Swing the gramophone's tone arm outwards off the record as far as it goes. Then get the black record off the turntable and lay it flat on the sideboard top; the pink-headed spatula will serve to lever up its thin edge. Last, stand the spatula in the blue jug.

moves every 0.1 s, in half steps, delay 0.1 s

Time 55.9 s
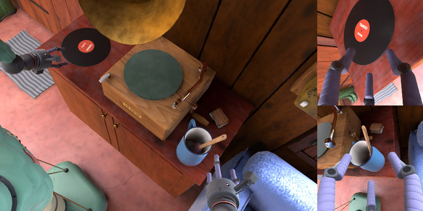C564 R562696293519562576597500475070e493593236 L407747427545563564553539424060e354625383

hold
hold
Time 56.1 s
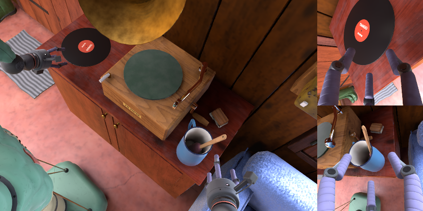C564 R562696293519562576597500475070e493593236 L407747427545563564553539424060e354625383

done
